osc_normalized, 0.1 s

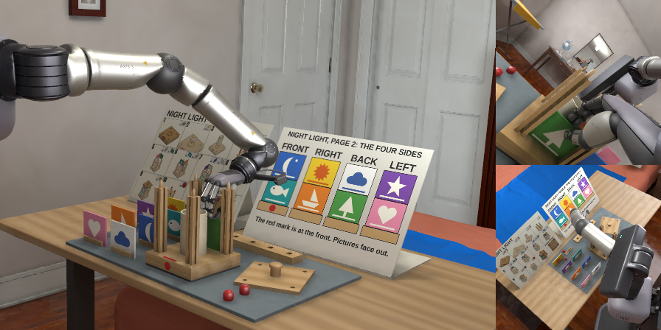R 285 -439 113, -37 19 -91, -78 47 41, 13, tips 12 26 105, 21 51 106, 5 52 106, -8 35 49. Base. Camera -1124 -946 526, 94 29 -20, 30 -95 4

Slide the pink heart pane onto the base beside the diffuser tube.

[0.000, 0.001, 0.069, 0.000, 0.000, 0.000, 0.46, 0.000, 0.000, 0.000, 0.000, 0.000, 0.000, 0.000, 0.000, 0.000, 0.000, 0.000, 0.000, 0.000, 0.000, 0.000]
